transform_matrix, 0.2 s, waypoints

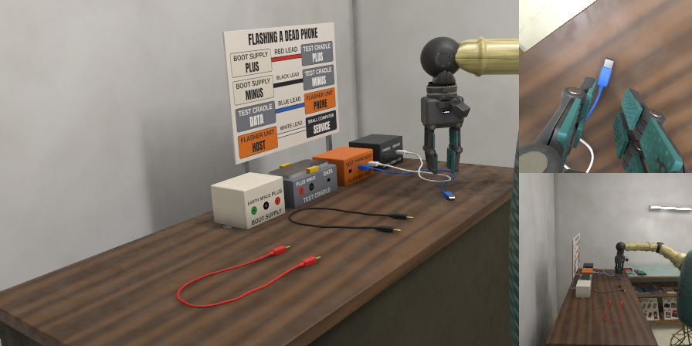R 594 -456 78, 0 0 -100, 67 74 0, 32. Base. Camera -106 685 400, 74 -63 -24, -67 -74 -8
matrix: -0.742 0.670 -0.001 0.594 0.670 0.742 0.000 -0.456 0.001 -0.001 -1.000 0.078; gripper: 0.032
base: 0.000 0.000 0.000

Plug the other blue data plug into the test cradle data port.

matrix: -0.741 0.671 -0.001 0.593 0.671 0.741 0.000 -0.457 0.001 -0.001 -1.000 0.067; gripper: 0.029
